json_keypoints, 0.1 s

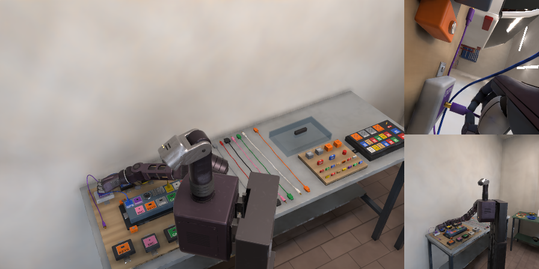R 629 -293 74, 90 -17 -40, 25 96 15, 0, tips 14 30 91, 16 44 92, 6 38 52, -8 36 47, -19 35 42. Base. Camera -165 638 1311, 23 -72 -65, -96 -26 -6
{"arm": {"points": [520.4, -272.2, 121.4, 626.0, -302.4, 72.2, 631.0, -283.3, 75.3], "thumb": [13.6, 30.3, 90.8], "index": [15.8, 43.9, 92.3], "middle": [5.6, 37.9, 52.2], "ring": [-8.2, 36.1, 46.6], "little": [-18.5, 35.3, 42.3]}, "base": [0.0, 0.0, 0.000]}

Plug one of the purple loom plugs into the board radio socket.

{"arm": {"points": [518.7, -271.9, 114.7, 624.3, -302.1, 65.4, 629.3, -283.0, 68.5], "thumb": [15.0, 36.8, 87.7], "index": [16.5, 37.7, 88.8], "ring": [-8.2, 35.7, 46.8], "little": [-18.3, 35.3, 42.3]}}
